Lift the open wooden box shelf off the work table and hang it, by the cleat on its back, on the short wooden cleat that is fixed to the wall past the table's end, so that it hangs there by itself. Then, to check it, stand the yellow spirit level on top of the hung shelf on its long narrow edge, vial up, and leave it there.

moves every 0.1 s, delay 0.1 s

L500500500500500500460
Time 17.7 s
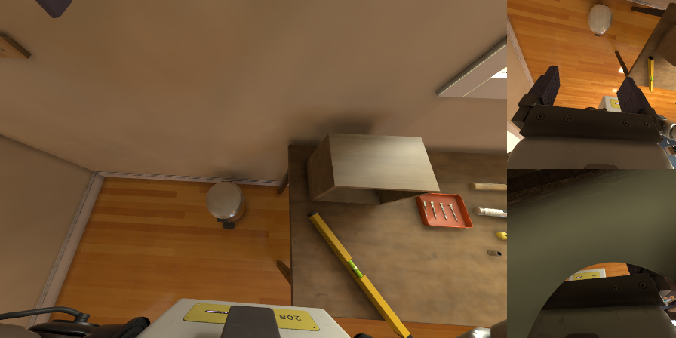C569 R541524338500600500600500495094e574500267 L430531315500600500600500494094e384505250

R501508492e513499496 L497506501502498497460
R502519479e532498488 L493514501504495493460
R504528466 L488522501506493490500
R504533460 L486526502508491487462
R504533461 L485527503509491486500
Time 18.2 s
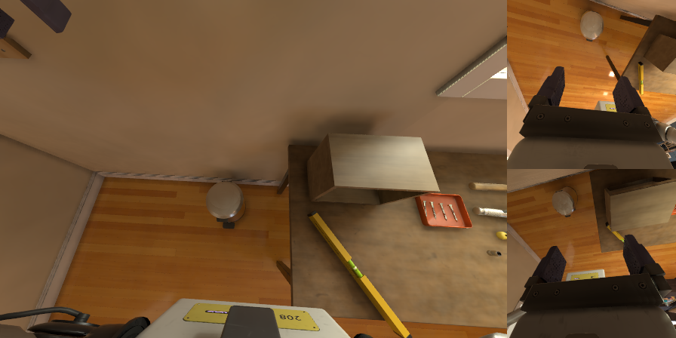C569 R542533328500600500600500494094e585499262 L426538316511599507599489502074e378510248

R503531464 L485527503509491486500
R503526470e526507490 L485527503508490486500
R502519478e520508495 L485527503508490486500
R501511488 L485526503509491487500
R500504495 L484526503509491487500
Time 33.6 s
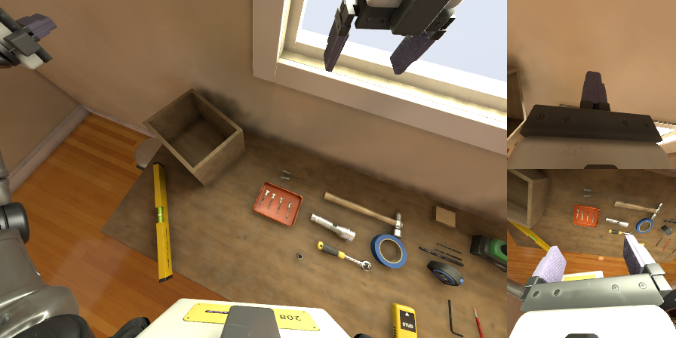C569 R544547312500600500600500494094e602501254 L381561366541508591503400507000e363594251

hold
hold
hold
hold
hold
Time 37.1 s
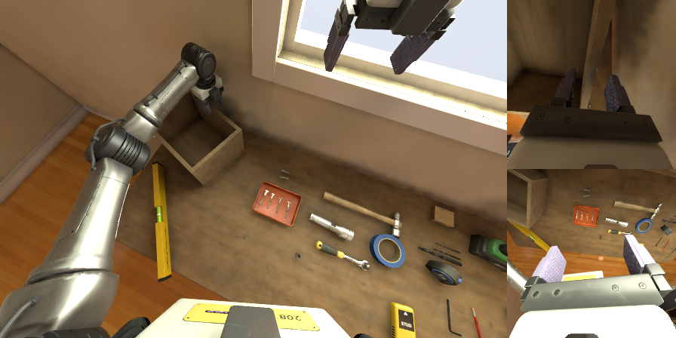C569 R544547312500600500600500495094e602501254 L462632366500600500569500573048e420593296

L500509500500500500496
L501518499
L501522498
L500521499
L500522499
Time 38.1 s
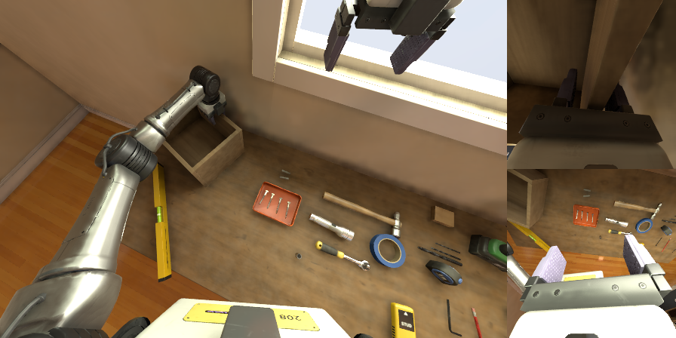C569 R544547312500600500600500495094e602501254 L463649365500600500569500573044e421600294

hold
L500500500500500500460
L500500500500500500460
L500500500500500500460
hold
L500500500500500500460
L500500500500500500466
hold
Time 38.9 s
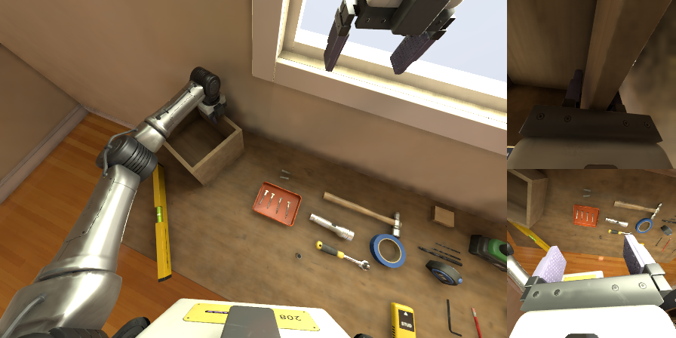C569 R544547312500600500600500495094e602501254 L463649365500600500569500573025e421600294

hold
hold
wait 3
L499496499501500498500
L497491497503500497500
L494484495506500495500
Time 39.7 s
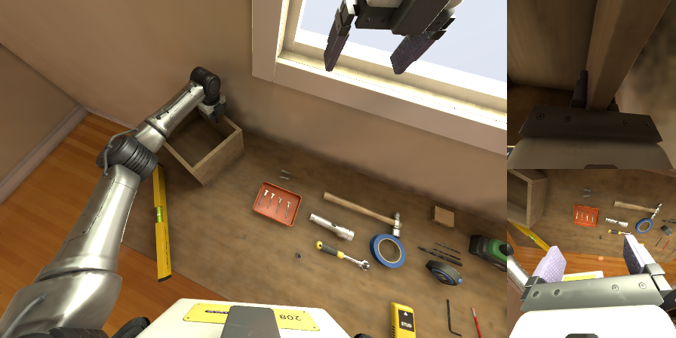C569 R544547312500600500600500495094e602501254 L463649364500600500569500573015e421600294

L492479493507500493500
L489476490509500491500
L487473488510500490500
L485472485511500489500
L483472484511500489500
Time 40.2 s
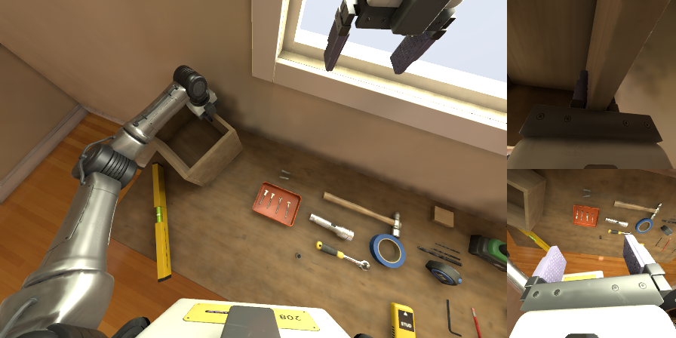C569 R544547312500600500600500495094e602501254 L458639360512598513568482571015e405602288

L482473483511500489500
L482474482511500489500
L482476483511500489500e462497472
L482477484511500489500
L482477487511499489500
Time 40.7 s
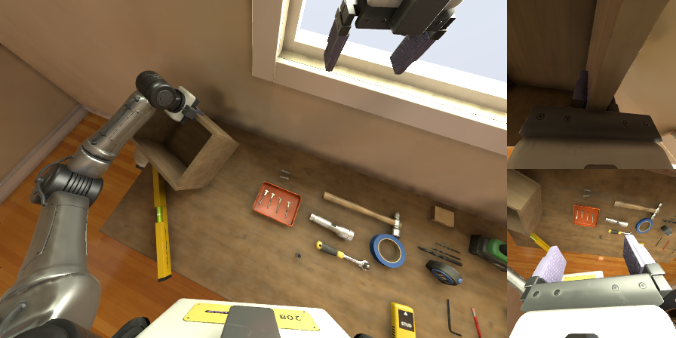C569 R544547312500600500600500495094e602501254 L450627351529590532562456565015e385603275

L482476491512498488500
L482475494512497488500
L483473496513496488500
L484473497513496489500
L483470495509495493500
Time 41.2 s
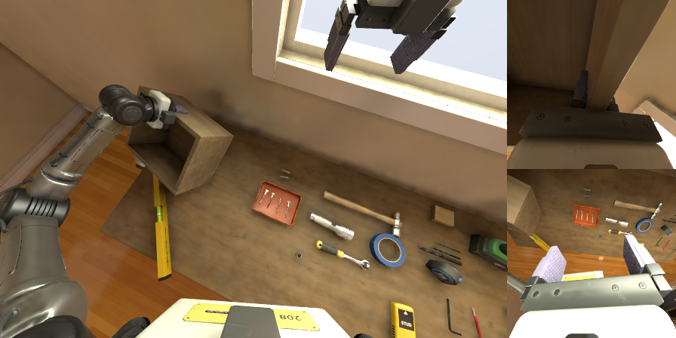C569 R544547312500600500600500495094e602501254 L441617345544573552547432556015e371602259

L482471494508493495500
L484473495510493494500
L488479497511493493500
L492482496510493493500
L494483496511493493500
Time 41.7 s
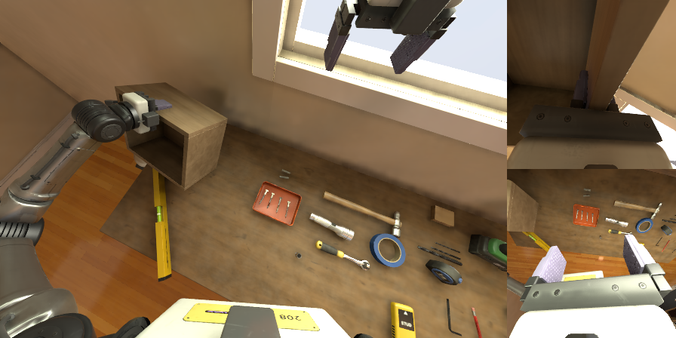C569 R544547312500600500600500495094e602501254 L434607343546552572528415544015e363600247

L496484497512494494500
L498486498512495494500
L501487498512496494500
L503488499513497494500
L503490501512498494500
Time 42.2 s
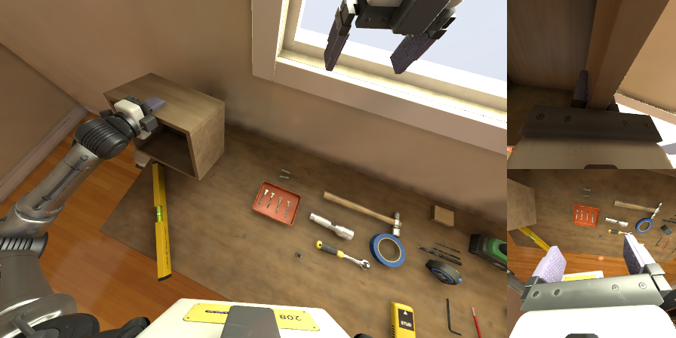C569 R544547312500600500600500495094e602501254 L432601341540529587513404527015e363607240

L502491502511499495500
L501493503509499496500
L501494503507499497500
L501494502506500497500
hold
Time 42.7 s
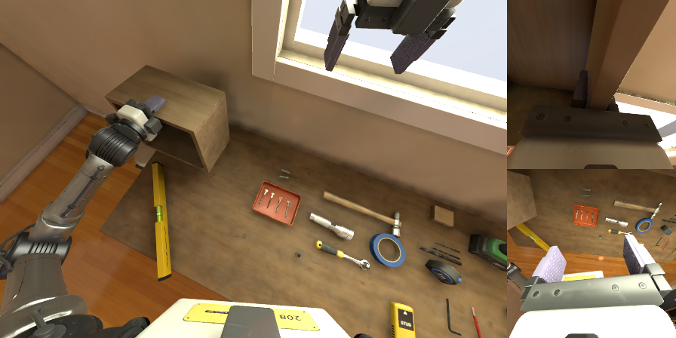C569 R544547312500600500600500494094e602501254 L434600341539513591505401512015e368617238

hold
hold
L500494502504500499500 B501502500
B502505500
B504510500
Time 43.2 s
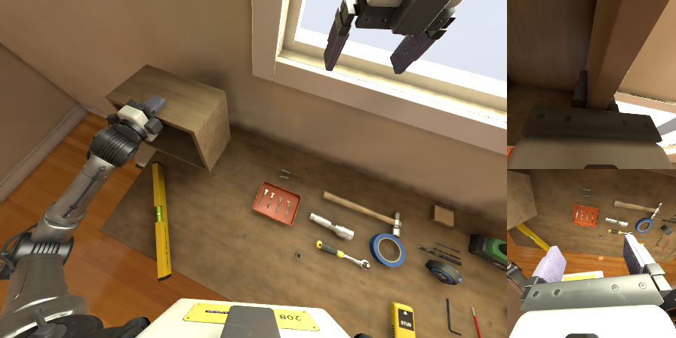C569 R544547312500600500600500495094e602501254 L434600341539512591505401511015e368618238

B506515501
B507520501
B508523501
L498494502505500499500 B510527500
L499494502505500498500 B511531501
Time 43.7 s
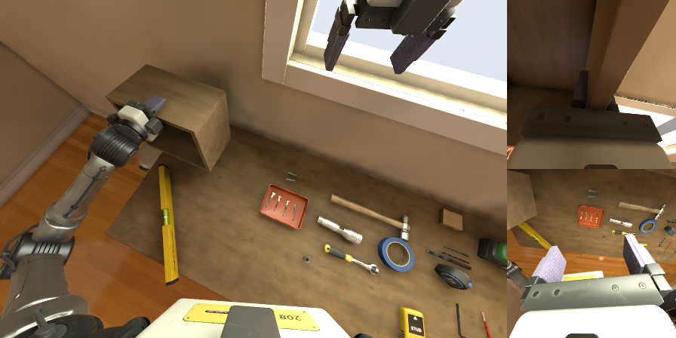C569 R544547312500600500600500495094e602501254 L434600341539512591505401511015e368618238

L499494503505500498500 B513536501
L498495502504500498500 B515539501
L498495502 B516542501
B516546501
L499495501504500499500 B517549502
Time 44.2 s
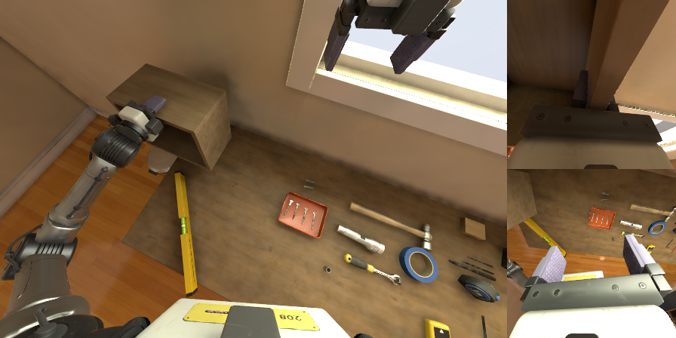C569 R544547312500600500600500495094e602501254 L434600342539509592503400509015e369619237

L498495501 B519552502
L498494503504500499500 B521555502
B522558501
B522561501
B523563502
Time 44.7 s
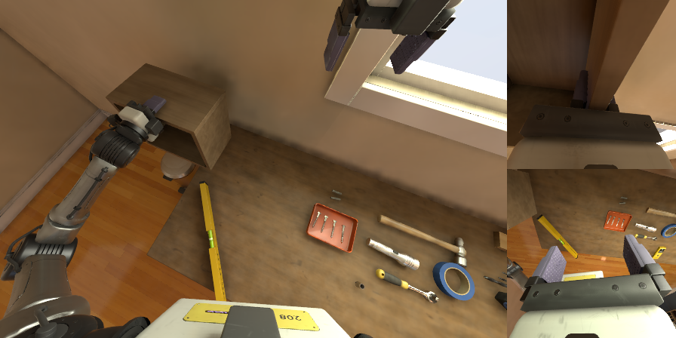C569 R544547312500600500600500495094e598501256 L434600341539509592503400508015e366620238

B525564502
B525566502
L500493503 B525568502
L499494501504500498500 B526569502
L499495501 B527570502
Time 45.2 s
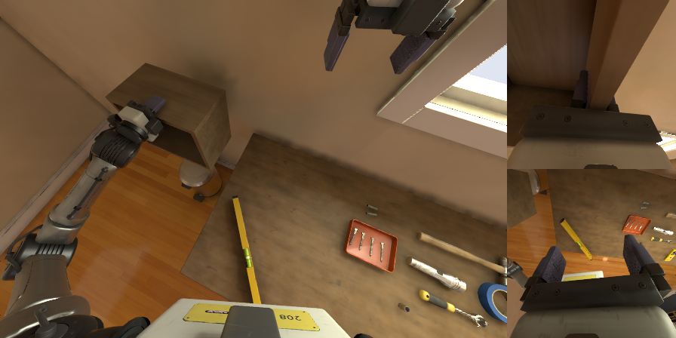C569 R544547312500600500600500495094e602501254 L434600342539508592503400508015e369620237

B527571502
B528572502
L499495501504500499500 B528572502
B527572502
B528571502
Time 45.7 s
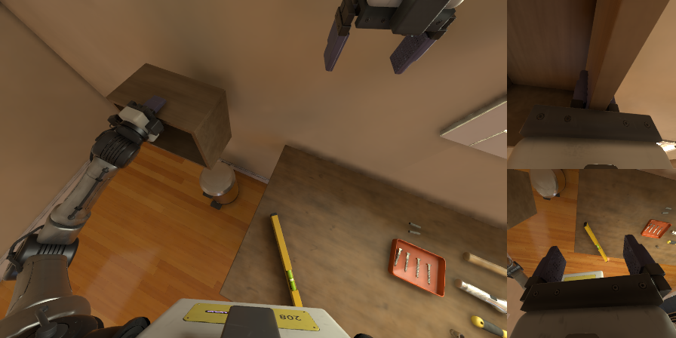C569 R544547312500600500600500495094e602501254 L434600341539508592503400508015e370620237

B528571502
B527570502
B527569502
B527567502
B527566502
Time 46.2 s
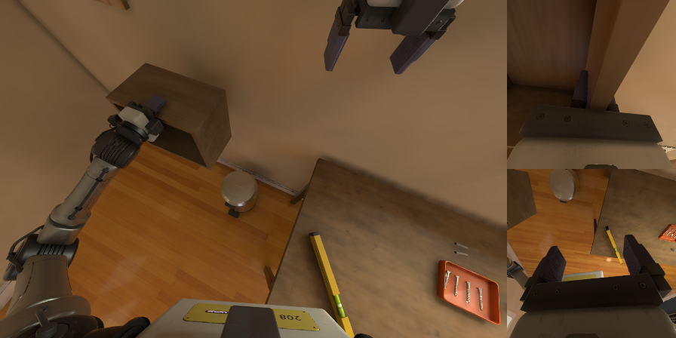C569 R544547312500600500600500495094e602501254 L434600341539508592503400507015e370620237

B526564502
B525563502
B524561502
B523557502
B522554502
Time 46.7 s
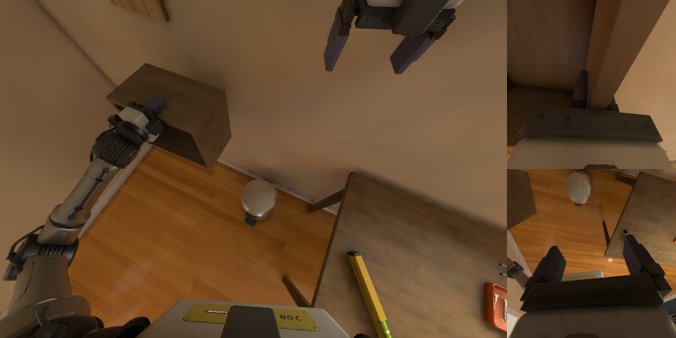C569 R544547312500600500600500495094e602501254 L434600341539508592503400508015e370620237

L501494502 B521552501
L500494502504500498500 B520549501
Le499497501 B519546501
Le499497501 B518543502
Le500500500 B516539501
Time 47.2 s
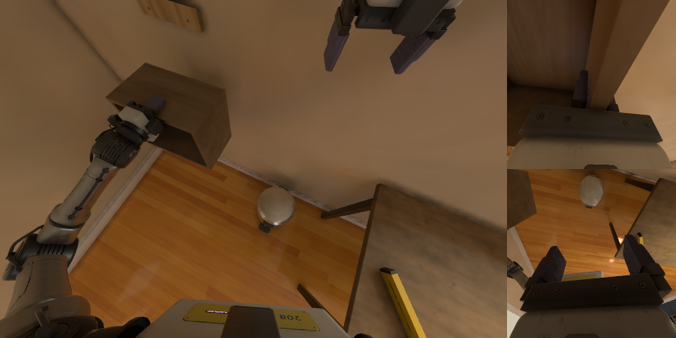C569 R544547312500600500600500494094e602501254 L434600342539508592503400507015e369619237

Le503503500 B514535501
Le504505500 B513531501
Le504505499 B512527501
Le504505500 B510523501
Le504505499 B508519501
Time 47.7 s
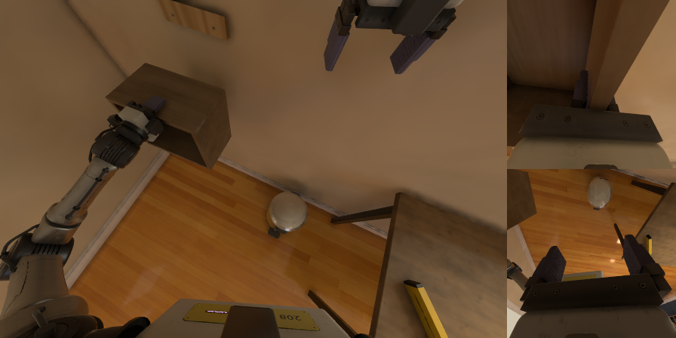C569 R544547312500600500600500494094e602501254 L434600341539508592503400508015e368618237

Le505506500 B506515500
Le504505500 B504511500
L501495501e504505500 B503507500
Le505505500
Le505505500
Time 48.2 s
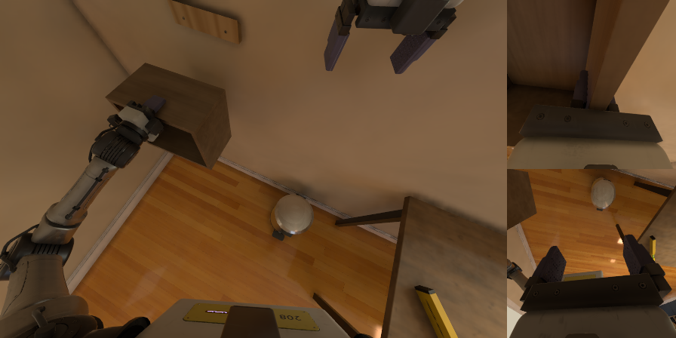C569 R544547312500600500600500494094e602501254 L434599341539508592503400508015e368618237

Le504505500
Le504505500
Le504505500
Le505505500
Le505505500
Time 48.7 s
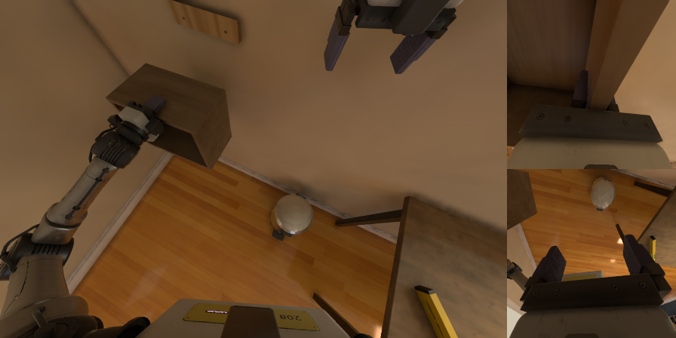C569 R544547312500600500600500495094e602501254 L434600341539508592503400508015e368618237

Le505505500
Le504505500
Le503504499
L499496501
hold
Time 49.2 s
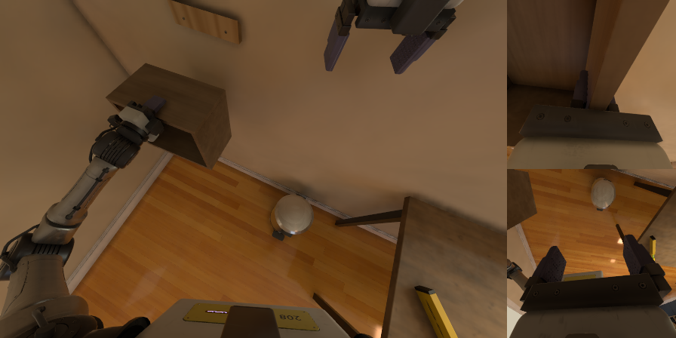C569 R544547312500600500600500495094e602501254 L434600341539508592503400508015e368618237

hold
L502484503
L506467505
L509451506505502498500
L511444506
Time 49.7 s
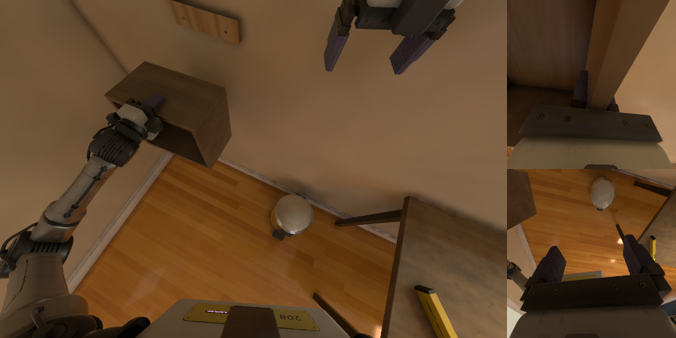C569 R544547312500600500600500495094e602501255 L435596342538509592503400509015e368616240

L512442506505502499500
L512440506505501499500e505476533
L512440506505502498500e506476532
L511439506e511480532
L513443509506501498500e517483534
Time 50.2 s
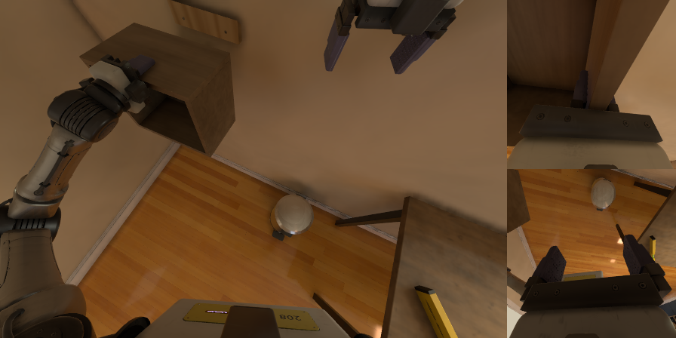C569 R544547312500600500600500494094e602501254 L442568344541510591503400509015e368603255

L514447513506501498500e521484535
L516459519506502498500e523490532
L516472525506501497500e524495528
L515486528506500497500e524501523
L513493527e523503519
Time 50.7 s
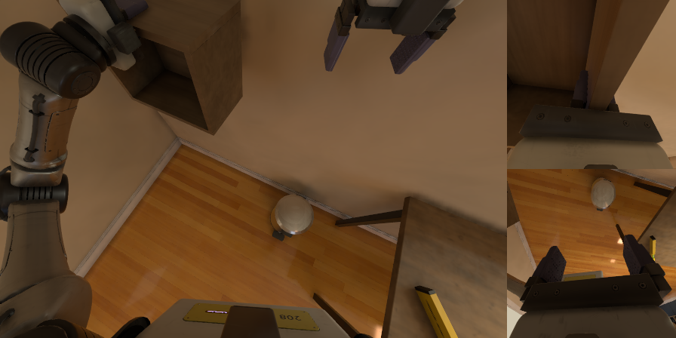C569 R544547312500600500600500495094e602501254 L450548351543507590503400506015e378595272

L511497526504500498500e521503516
L511499525504500498500e518504513
L509503519505500498500e514507508
L504508511505500497500e509512501
L501512504505500497500e504515496
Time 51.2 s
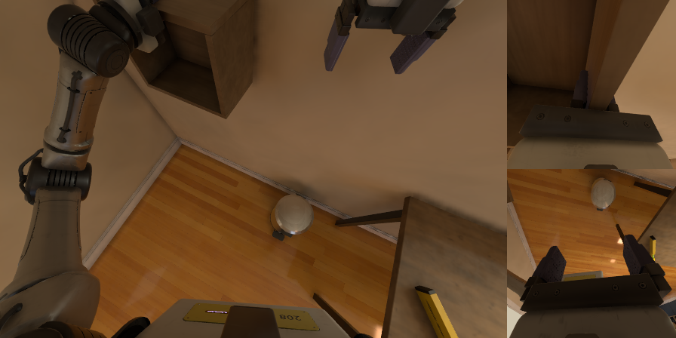C569 R544547312500600500600500495094e602501254 L456549364543505590502400505015e388597280

L500515503504500498500e502515494
L501513503504500499500e502513495
L501510504504500499500e502511495
L501509504504500498500e503511496
L501507504e504510497
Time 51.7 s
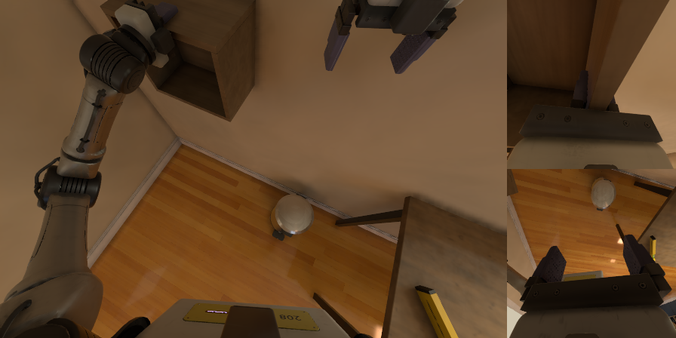C569 R544547312500600500600500495094e602501254 L456558365543500590500400500015e388604277

L501507504e504510498
L501508504e505510498
Le505509499
hold
R500500500500500500464 L501508504503500498535
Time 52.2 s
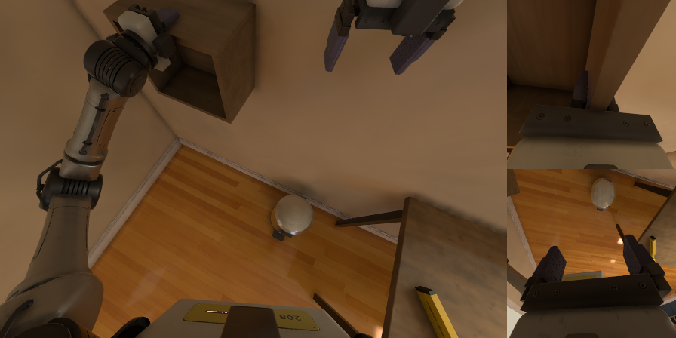C569 R544547312500600500600500495094e602501254 L456559365543499590500400499015e388605276

R500499500 L501511504500500500500
hold
hold
R501499501
hold
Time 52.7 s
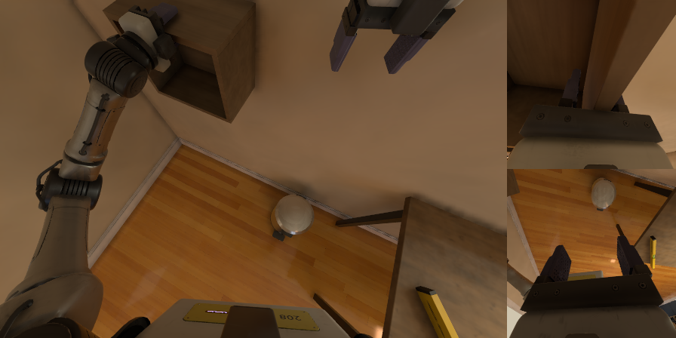C569 R544547312500600500600500495075e602501254 L456560365544500590500400500035e388605275

hold
R501506496500504500500 L497505494
R501515488499510500500 L489502478
R501524481498514500500 L482498463
R500529477498517500500e513506496 L479496456
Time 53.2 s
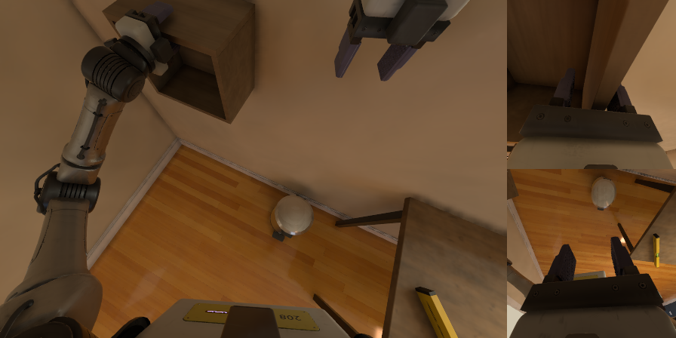C569 R544550310500600500599500488058e603501253 L454560361544499590499400499050e385606272

R501528478498517500500e514508498 L478497455497500501500
R502525481498516501500 L476498454494500503500
R501521484498513501500 L475501454489500505500
R500516488498509500500e506505500 L476504456484500507500
R500509493499505500500e504505501 L476505459482500509500
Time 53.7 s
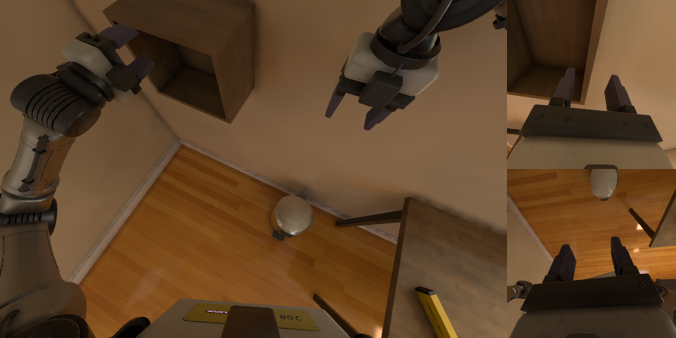C569 R545564299498600496592500460058e609504251 L442558337543507590503400507050e367599255

Re503503501 L476505460481500509500
L476506459480500509500
L475506459480500509500
R500500500 L475506459481500510500
L475506458481500510500
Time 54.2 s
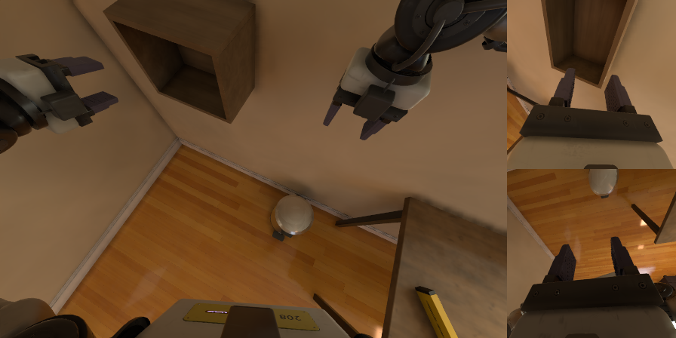C569 R545567297498600496590500456058e611506252 L430560315539542582518409538050e352576234

L475506457480500509500
L475505457480500509500e500444442
L475504457481500509500e505457447
L475504457481500508500e508468452
L474504457481500508500e510476458
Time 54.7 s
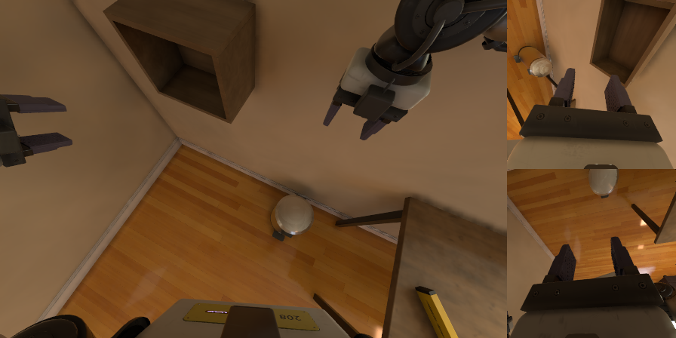C569 R545567297498600496590500456058e611506252 L417562293529572563532431565050e350549205

L474503457480500509500
L474503457480500509500
L474503456481500509500
L474502456481500509500
L474502456480500509500
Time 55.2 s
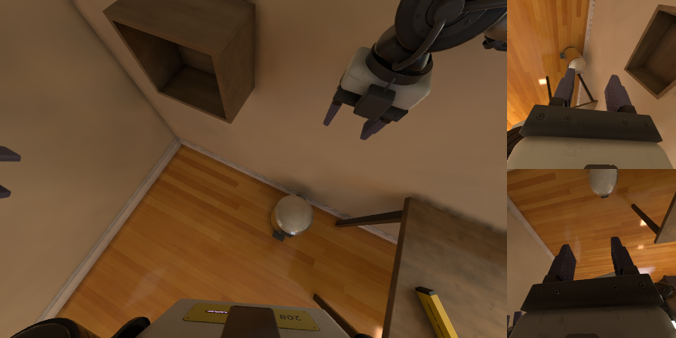C569 R545566297498600496590500456058e611506252 L404563270516592535540461583050e356538185

L475501458481500508500
L477501461483499508500
L481501468486499507500e511493482
L486501476489500505500
L491500485493500503500
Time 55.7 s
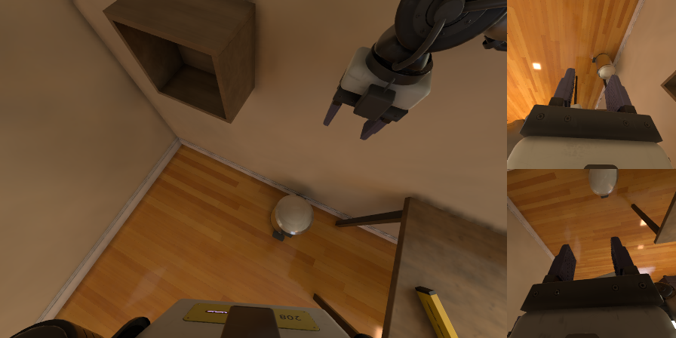C569 R545566297498600496590500456058e611506252 L393563251503600509543491590050e363532171

L496500494496500501500
hold
hold
hold
B500500497
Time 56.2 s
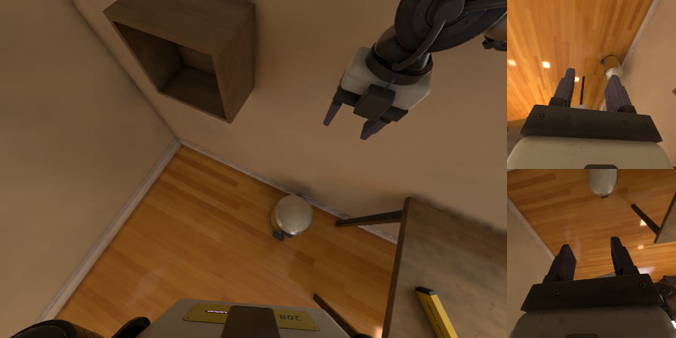C569 R545566297498600496590500456058e611506252 L390563246500600500543500590050e364531169

B500500489
B500500479
B500500468
B500500457
B500500448
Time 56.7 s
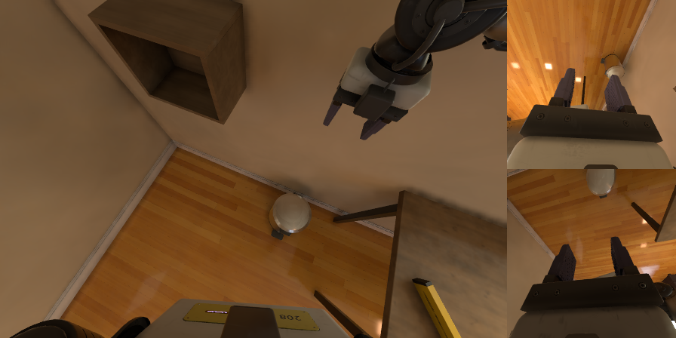C569 R545566297498600496590500456058e611506252 L390563246500600500543500590050e364531169

B500500440
B500500433
B500500427
B500500423
B500500421
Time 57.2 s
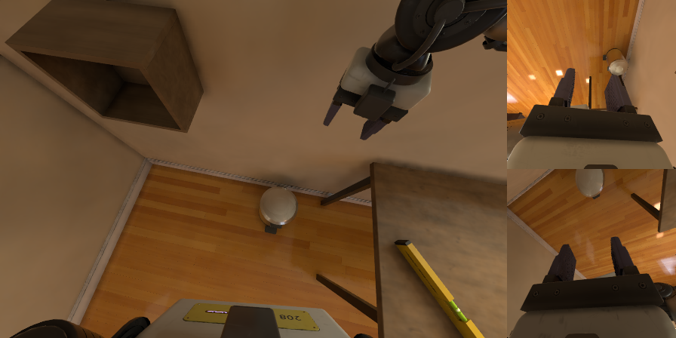C569 R545566297498600496590500456058e611506252 L390563246500600500543500590050e364531169

B500500419
L500500499 B500500419
B500500421
B500500425
B500500429
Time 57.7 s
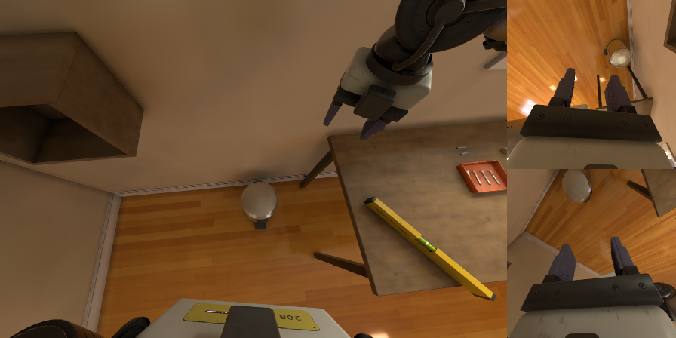C569 R545566297498600496590500456058e611506252 L390563245500600500543500590050e364531169

B500500435
B500500442
B500500450
B500500460
B500500470
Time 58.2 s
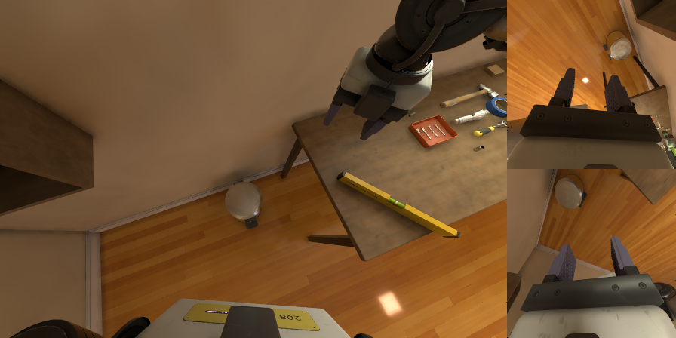C569 R545566297498600496590500456058e611506252 L390563245500600500543500590050e364531169

B500500481
B500500491
hold
hold
R512510499500506500500
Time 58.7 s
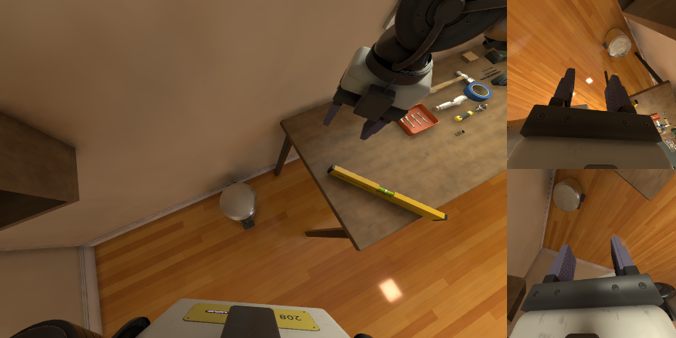C569 R545566297498600496590500456058e611506252 L390563245500600500543500590050e364531169

R525520498500513500500e524519496
R533527498500517499500e534531496
R536529498500519499500e535535494
R537531498500519499500e535537491
R537530497501519499500e531534488
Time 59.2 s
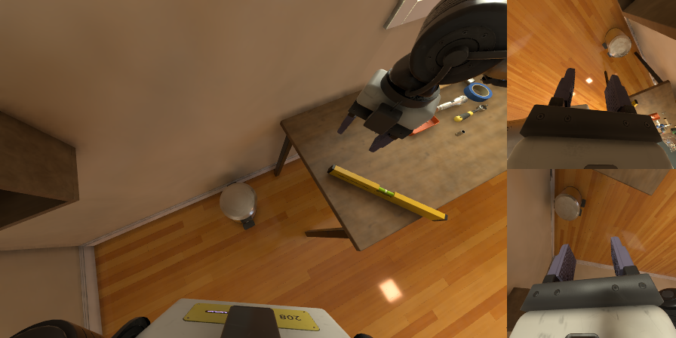C569 R558577297498600496577499437058e623517250 L390563245500600500543500590050e364531169

R537530497501519499500e530536485
R538530497500519499500e529539484
R538531498500520499500e526538483
R537530498500520499500e522532480
R537530498500519499500e520533479
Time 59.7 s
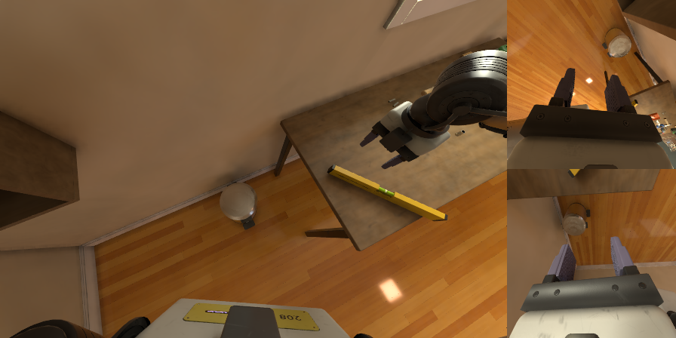C569 R578593295498600497550499413058e639537242 L390563245500600500543500590050e364531169

R537530498501519499500
R537530498501519499500
R537531498500519499500e513527478
R537531497500519500500
R537530497501519499500
